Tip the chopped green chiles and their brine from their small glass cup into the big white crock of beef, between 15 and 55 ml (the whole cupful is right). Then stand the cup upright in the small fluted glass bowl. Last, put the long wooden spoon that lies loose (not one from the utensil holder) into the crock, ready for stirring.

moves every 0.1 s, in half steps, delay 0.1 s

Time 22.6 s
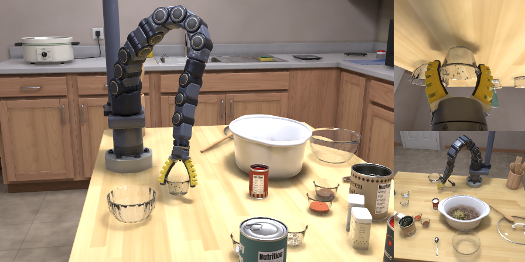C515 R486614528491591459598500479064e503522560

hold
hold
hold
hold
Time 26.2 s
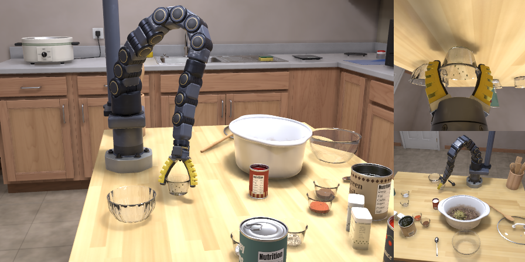C515 R486614528491591459598500479064e503522560

hold
hold
hold
hold
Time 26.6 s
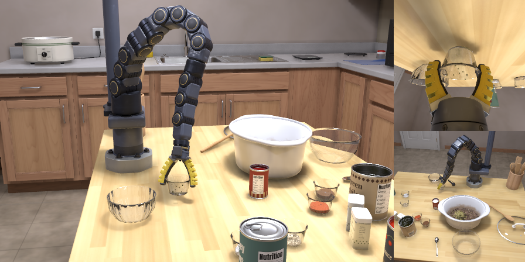C515 R486614528491591459598500479064e503522560

hold
hold
hold
hold
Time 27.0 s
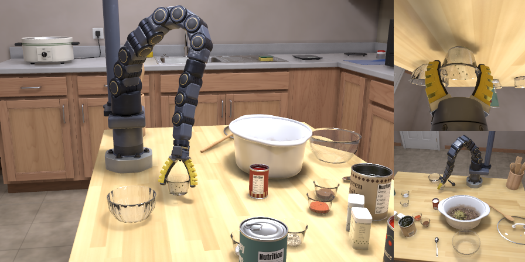C515 R486614528491591459598500479064e503522560

hold
hold
hold
hold
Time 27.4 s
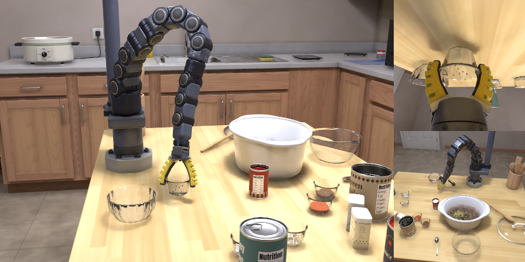C515 R486614528491591459598500479064e503522560

hold
hold
R500508500
R500514500
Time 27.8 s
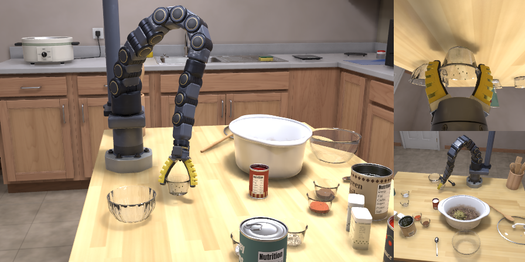C515 R486614528491591459598500479064e503522560

R500518500
R501518498
R501514498
R500510500500500500510
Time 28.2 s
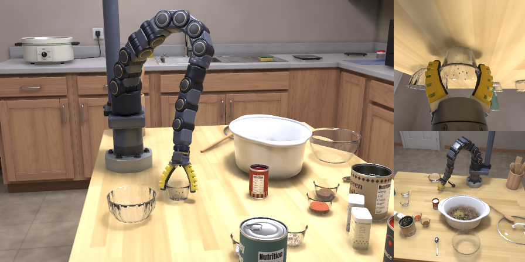C515 R486619528491591459598500479064e505527558

R500506500500500500509
hold
hold
hold
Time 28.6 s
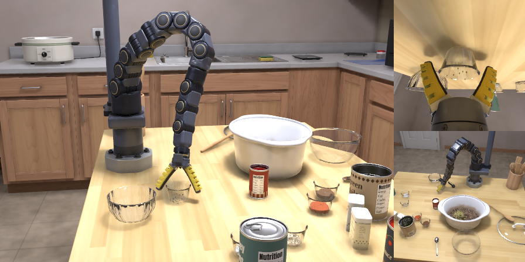C515 R486619528491591459598500479078e505527558

hold
R501492503
R500482504504500500500
R501466509509498499500
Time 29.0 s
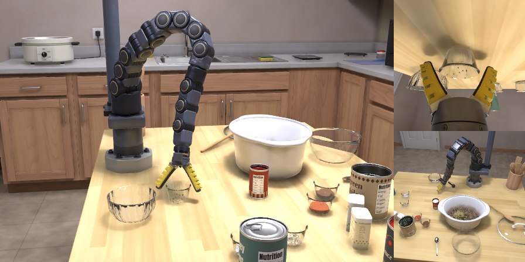C515 R487617528491591460598500479078e504525558

R501456509514498497477
R502466507521500495500
R502478501527500496460
R500486500530500494468
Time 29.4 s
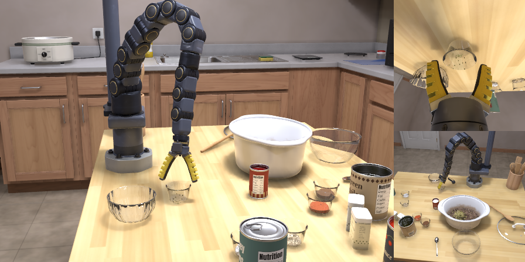C515 R487610530494597474598500479043e495513551

R498490499531500492475
R499490497528500494500
R499492497524500494490
R497494501517500496500
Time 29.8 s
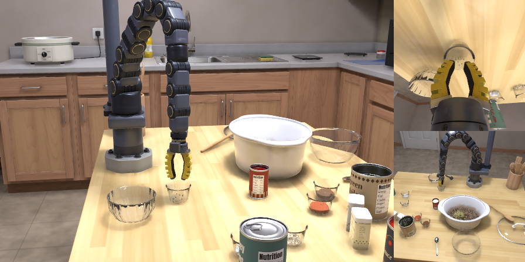C515 R487608529498600493598500479016e486510542

R500496500510500497500
R500498500504500500500
R501500498
hold
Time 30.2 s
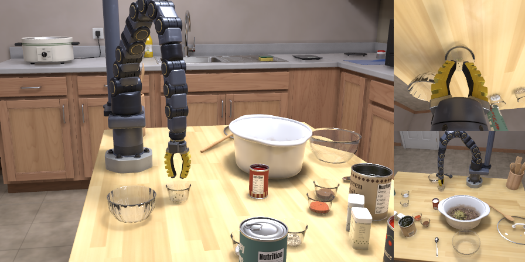C515 R487607529500600500598500479014e482509538

hold
hold
hold
hold
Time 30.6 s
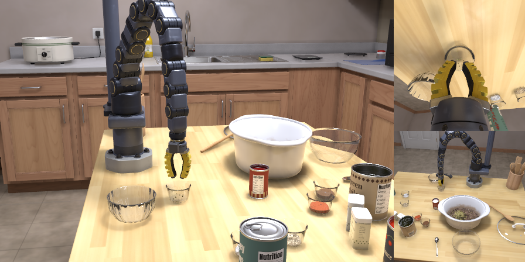C515 R487607529500600500598500479014e482509538

hold
hold
hold
hold
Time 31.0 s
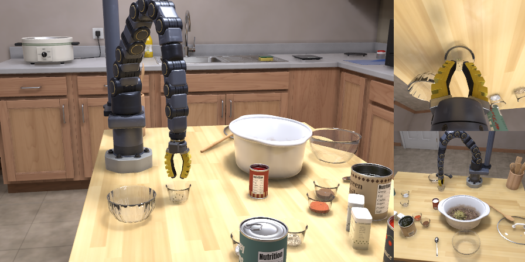C515 R487607529500600500598500479014e482509538

hold
hold
hold
hold
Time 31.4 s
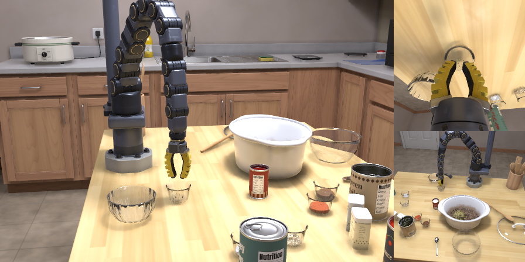C515 R487607529500600500598500479014e482509538

R500510500500500500495
R500520500
R500530500
R500536500
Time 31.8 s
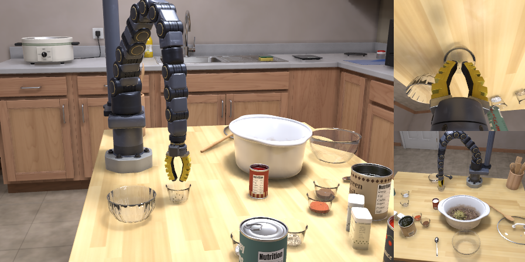C515 R487612529500600500598500479010e483512536

R500532500
R499522502500500500530
R499512502
hold
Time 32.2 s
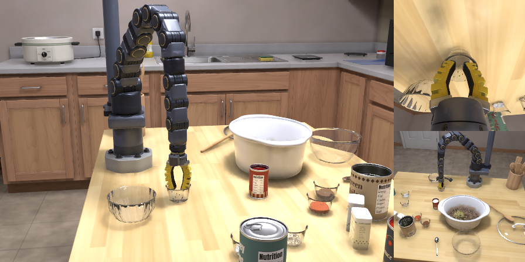C515 R487617530500600500598500479022e484517534

hold
hold
hold
hold
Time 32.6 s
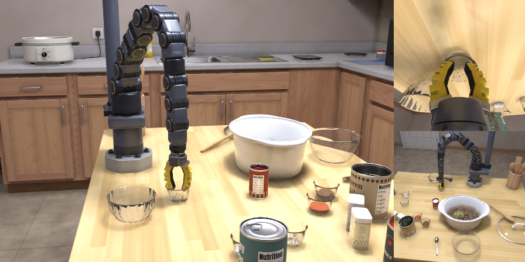C515 R487617530500600500598500479024e484517534

hold
hold
hold
hold
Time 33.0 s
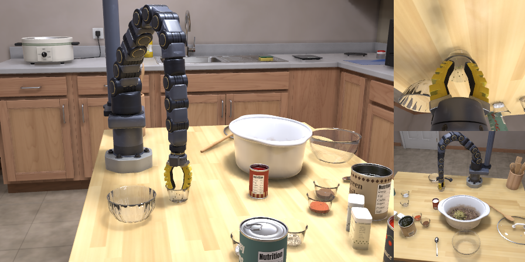C515 R487617530500600499598500479024e484517534

hold
hold
hold
hold
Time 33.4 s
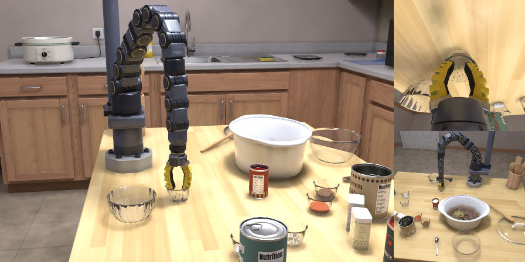C515 R487617530500600499598500479024e484517534

hold
hold
hold
hold
